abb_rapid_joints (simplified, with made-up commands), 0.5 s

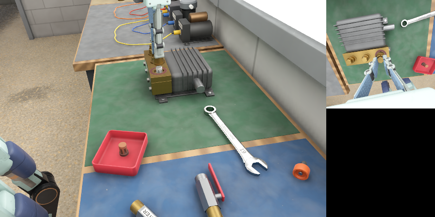R joints 36 37 35 101 -26 51 -154, 521 -85 998, 0 0 -100, -27 -96 0, 19. Torso joints 431. Base. Camera 200 -681 1275, 39 71 -58, 86 -51 -6
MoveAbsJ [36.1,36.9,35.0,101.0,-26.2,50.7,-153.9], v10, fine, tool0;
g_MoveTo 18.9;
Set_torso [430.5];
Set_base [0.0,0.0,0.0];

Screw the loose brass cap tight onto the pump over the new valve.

MoveAbsJ [35.7,38.0,34.2,101.7,-27.2,49.0,-153.2], v30, fine, tool0;
g_MoveTo 0.0;
Set_base [0.1,0.0,0.0];
